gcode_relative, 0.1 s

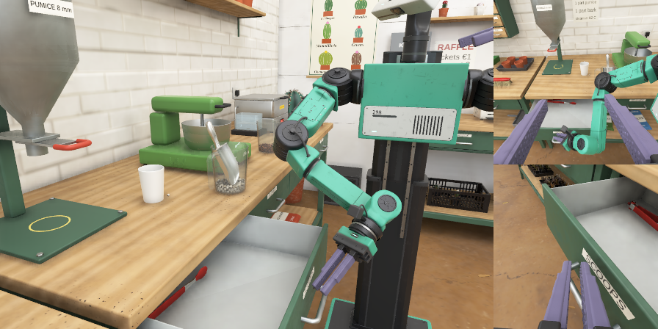R 523 -140 804, 69 -44 -57, -54 -84 1, 12. L 382 81 1290, 7 -93 -35, -100 -8 3, 80. Camera 1154 -49 1246, -89 -37 -28, -38 92 0

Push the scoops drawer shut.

T1 G91 G1 X-0.2 Y-4.1 Z-1.3
